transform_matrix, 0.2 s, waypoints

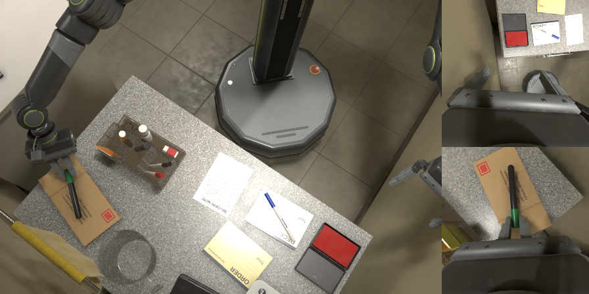R 389 -713 34, 49 9 -86, 16 -99 -1, 16. L 630 71 218, 10 -38 -92, -82 -56 14, 110. Camera 723 -367 1106, -30 5 -95, 17 99 0
right matrix: 0.854 0.163 0.495 0.389 0.138 -0.987 0.087 -0.713 0.502 -0.006 -0.865 0.034; gripper: 0.016
left matrix: 0.564 -0.820 0.100 0.630 -0.741 -0.556 -0.376 0.071 0.364 0.137 -0.921 0.218; gripper: 0.110

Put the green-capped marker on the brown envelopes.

right matrix: 0.855 0.162 0.494 0.388 0.138 -0.987 0.085 -0.713 0.501 -0.005 -0.866 0.030; gripper: 0.010
left matrix: 0.564 -0.820 0.101 0.630 -0.741 -0.556 -0.377 0.071 0.365 0.137 -0.921 0.218
